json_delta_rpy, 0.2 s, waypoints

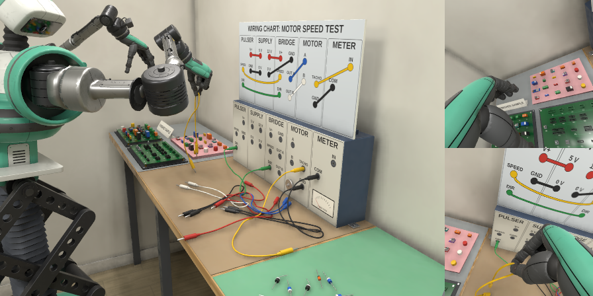R 518 -215 298, 16 29 -94, 87 -50 -1, 0, tips 14 41 125, 17 50 125, 6 45 63, -10 43 56, -22 42 51. L 512 113 353, 0 0 -100, -100 0 0, 96, tips 15 12 123, 21 -106 124, 4 -106 125, -13 -107 122, -28 -104 102. Base. Camera -320 -1164 510, 67 67 -31, 70 -71 -1

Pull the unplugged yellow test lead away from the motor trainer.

{"right": {"position": {"x": -20.9, "y": 6.7, "z": -19.0}, "rotation": {"roll": -1.6, "pitch": 0.9, "yaw": -0.1}, "thumb": {"thumb_x": 2.4, "thumb_y": 18.7, "thumb_z": -7.3}, "index": {"index_x": 2.9, "index_y": -17.5, "index_z": -7.7}, "middle": {"middle_x": 0.0, "middle_y": -0.7, "middle_z": 0.5}, "ring": {"ring_x": -0.1, "ring_y": 0.2, "ring_z": -0.2}, "little": {"little_x": 0.4, "little_y": -0.1, "little_z": 0.2}}, "left": {"position": {"x": -0.3, "y": 0.3, "z": 0.2}}}
